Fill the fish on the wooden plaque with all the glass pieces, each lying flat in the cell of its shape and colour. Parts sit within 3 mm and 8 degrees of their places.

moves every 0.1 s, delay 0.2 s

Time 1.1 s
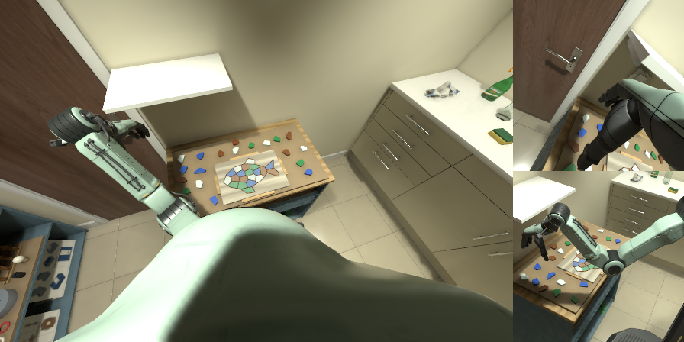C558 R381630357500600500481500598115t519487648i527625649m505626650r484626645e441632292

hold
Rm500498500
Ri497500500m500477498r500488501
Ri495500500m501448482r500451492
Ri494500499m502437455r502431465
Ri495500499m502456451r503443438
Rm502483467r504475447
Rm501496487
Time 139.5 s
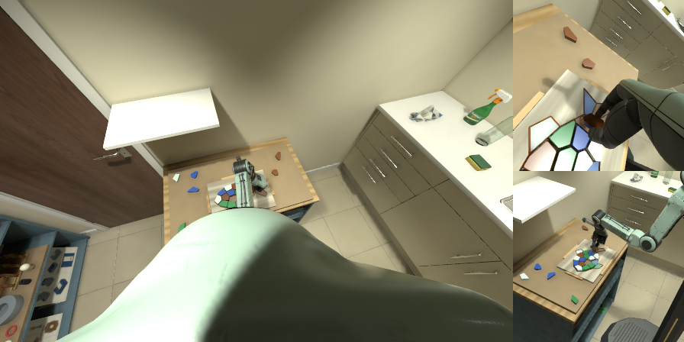C558 R495724364472596493593529522013t520533648i520578650m508554576r487552568e497660272

R501510500500501500500
R501507500
R500504500
hold
Rt501507499i501493498
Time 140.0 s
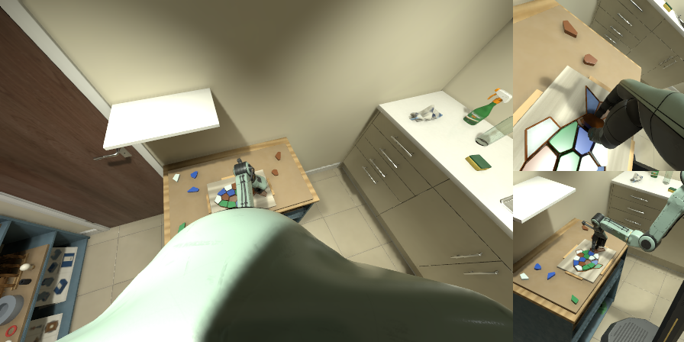C558 R495730364471596493593529520013t519533648i520577650m508554576r487552568e496660273

Rm500500501
Rr500499501
Rt501508498i501492498
Rt501506499i501494499
R500500500t500503499i500497499
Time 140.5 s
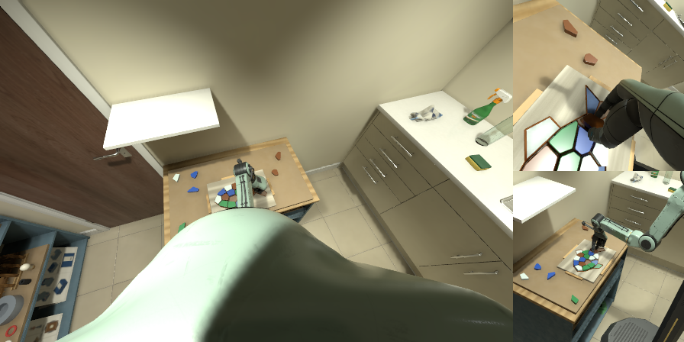C558 R495730364471596493593529520014t520533649i520578650m508554577r487551568e496660273

R500501500t500499500i500500499r500501499
Ri500501500
Rt500499500
R500498500t500499500i500501500
R500494500t500498500i500502500
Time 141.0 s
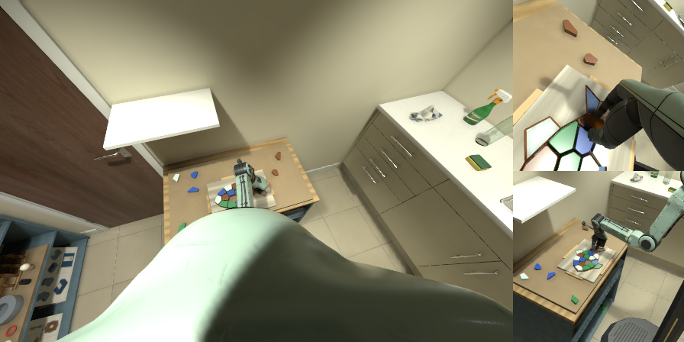C558 R495730364471596493593529520016t519532649i520579650m508554577r487552568e496660273

R501489501500499500500t500497500i499504500m500500501r500499501
R504485503500496499500m500499505r500498505
R510485510502488498500m500500507r500499506
R518488518504479497500m500499505r500499506
R524492524506474497500m500500503r500499506
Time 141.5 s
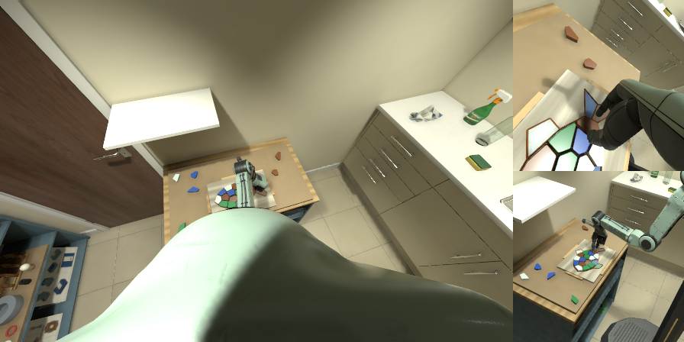C558 R497724366473596492592528529021t519529649i520583650m508553581r487550572e497660272

R527496526508471497500m499500503r500498505
R528499526509470497500r500499504
R526500524508471498500m500500503
R524500522508473499500m500500503
R523500521508475500500
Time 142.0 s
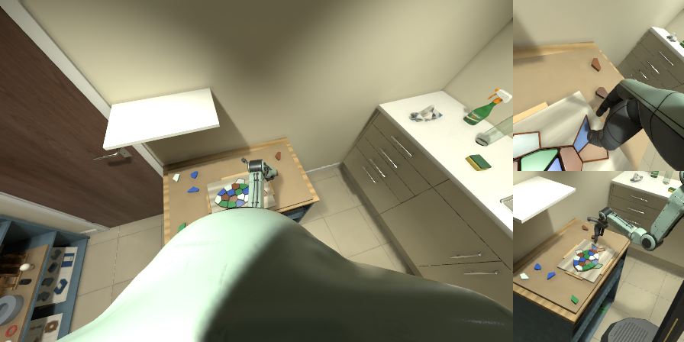C558 R510722378482598492568518571021t519529649i520584650m508553586r487548579e500660272

R522500520508477501500m500500502
R522500520507477501500
R521501519507478502500
R521502518506479502500m500500501
R520504517506480502500
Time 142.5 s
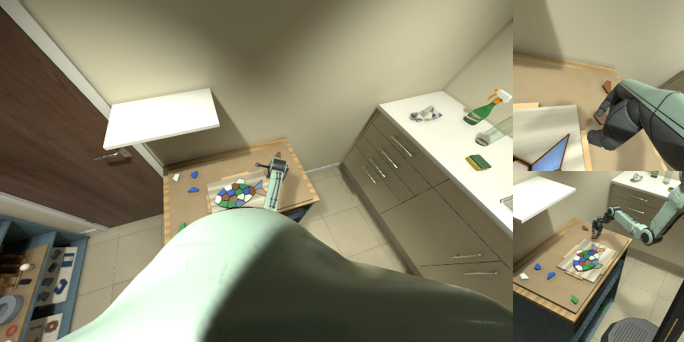C558 R522723390483598496528508596021t519529649i520584650m508553589r487549580e507658278

R518505516505482503500
R513507512504487503500
R507507507502493501500
R503507502501497500500
R500505500
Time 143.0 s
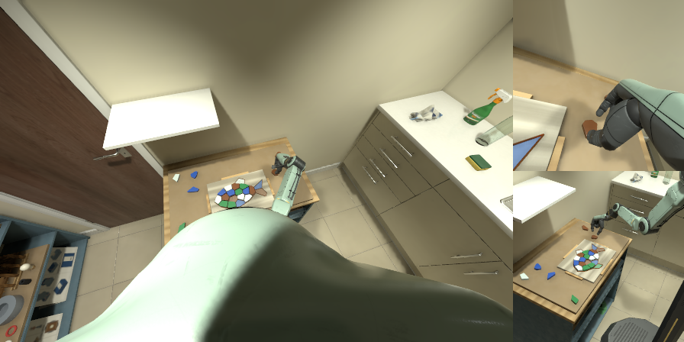C558 R530725398479598499496501600021t519529649i520584650m508553589r487549580e517652290

R500503500
R500501500
hold
hold
R500506500t500497500i500503500
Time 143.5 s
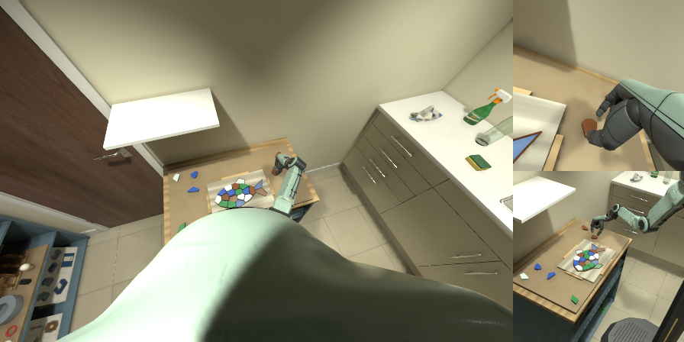C558 R531727399479598499495500600021t519529649i520584650m508553589r487549580e518651292

R500513500500501500500t500494500i500506500
R500514499t500492500i500507500
R500511499500501500500
R500509500
R500507500
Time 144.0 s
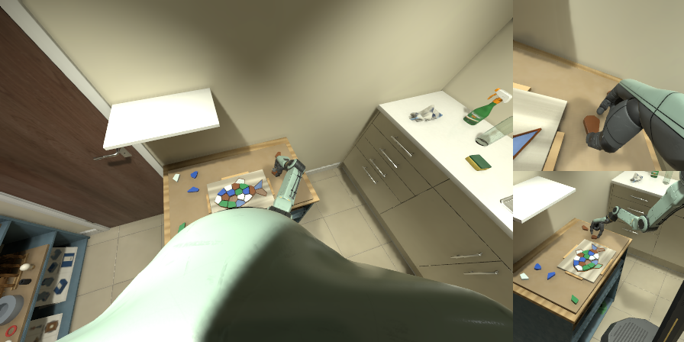C558 R531732399479598499496500600031t519522649i520590650m508553590r487549580e519650293

R500504500
R500502500
R500501500
hold
hold
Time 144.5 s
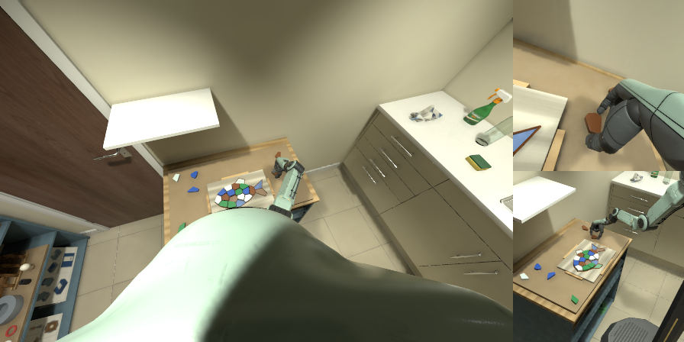C558 R531735399479598499496500600033t519520649i520591650m508553590r487549580e519650294

R500501500t501504500i500498500
Rt500507500i500494500
hold
Rt500505500i500494500
Rt500504500i500494500
Rt500501499i500496499
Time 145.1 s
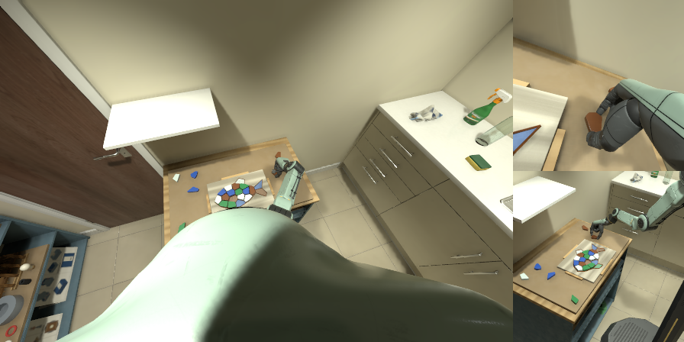C558 R531735399479598499496500600024t519527649i520586650m508553590r487549580e519650295

Rt501505499i501493499m500500497r500500498
Rt501508498i501493498m500499496r500500496
R500495500t501509499i501492499m500500496
R500489499m500500496r500500496
R498483498500502500500m500500496r500500497
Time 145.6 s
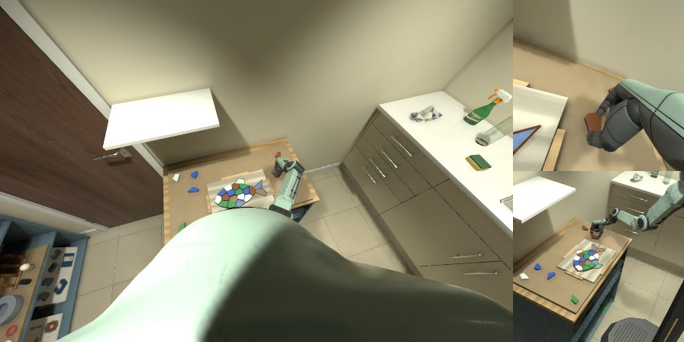C558 R531735399479598499496500600022t520527648i520584650m508552586r487549577e519650295

R495479496499504500500i501492498m500500496r500500497
R488479492499509500500m500500496r500501497
R481481487498515500500
R477487483497519501500m500500497r500501497
R475493481497520501500
